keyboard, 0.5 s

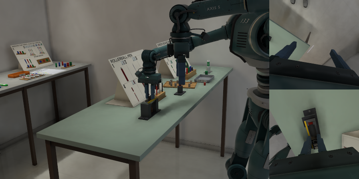R 61 446 1467, 0 100 -1, -88 0 48, 19. L 148 236 996, 0 100 0, -8 0 -100, 110. Base. Camera 543, -1 27 96, 100 4 0

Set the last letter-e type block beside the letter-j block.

R> r3 z15
